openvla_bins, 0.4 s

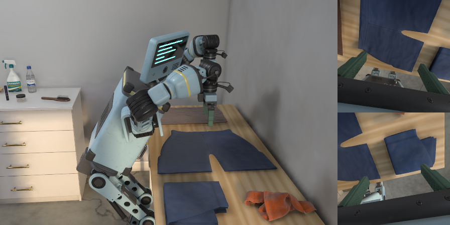R 166 20 1415, 1 91 41, 6 41 -91, 110. L 212 -171 1794, -1 92 38, 11 38 -92, 110. Base. Camera 1772, 1 -92 -38

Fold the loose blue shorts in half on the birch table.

135 160 102 149 157 127 255 128 128 128 128 128 128 255 128 128 128
